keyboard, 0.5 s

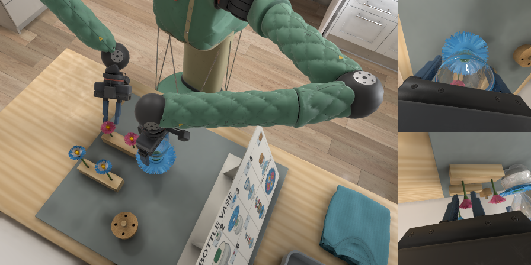R -220 858 498, -7 64 -77, 100 0 -9, 26. L -61 811 378, -1 100 0, -48 0 -88, 96. Base. Camera 1807, 8 88 47, 100 -9 0

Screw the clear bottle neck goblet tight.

L> d1 f16 s1 q57
